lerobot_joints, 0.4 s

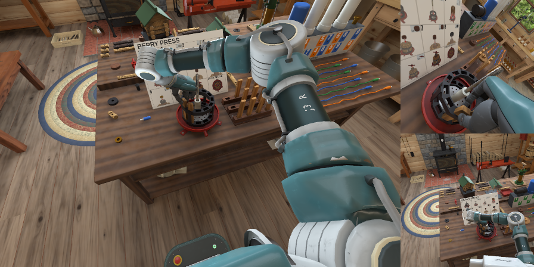R joints 96 20 -109 79 72 -99 133, 614 -108 166, -1 1 -100, 27 -96 -1, 6, tips 15 31 124, 16 58 126, 7 45 63, -10 42 56, -22 42 51. Torso joints 719. Base. Camera 124 -24 630, 55 -17 -82, -29 -96 0
{"j1.pos": 96.0, "j2.pos": 19.6, "j3.pos": -109.2, "j4.pos": 79.3, "j5.pos": 72.3, "j6.pos": -99.5, "j7.pos": 133.2, "grip.pos": 6, "thumb_x.pos": 15.1, "thumb_y.pos": 30.9, "thumb_z.pos": 124.4, "index_x.pos": 16.2, "index_y.pos": 58.2, "index_z.pos": 126.1, "middle_x.pos": 6.7, "middle_y.pos": 45.4, "middle_z.pos": 63.0, "ring_x.pos": -10.2, "ring_y.pos": 41.9, "ring_z.pos": 56.2, "little_x.pos": -21.8, "little_y.pos": 42.0, "little_z.pos": 50.9, "t1.pos": 719.2, "forward.pos": 0.0, "left.pos": 0.0, "turn_left.pos": 0.0}

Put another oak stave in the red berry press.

{"j1.pos": 96.5, "j2.pos": 19.9, "j3.pos": -108.9, "j4.pos": 79.7, "j5.pos": 72.6, "j6.pos": -99.9, "j7.pos": 133.1, "grip.pos": 12, "thumb_x.pos": 15.1, "thumb_y.pos": 27.9, "thumb_z.pos": 124.4, "index_x.pos": 14.5, "index_y.pos": 65.9, "index_z.pos": 125.3, "middle_x.pos": 6.7, "middle_y.pos": 42.0, "middle_z.pos": 69.9, "ring_x.pos": -10.2, "ring_y.pos": 40.8, "ring_z.pos": 62.3, "little_x.pos": -22.0, "little_y.pos": 40.1, "little_z.pos": 54.7, "t1.pos": 719.3, "forward.pos": 0.0, "left.pos": 0.1, "turn_left.pos": 0.0}
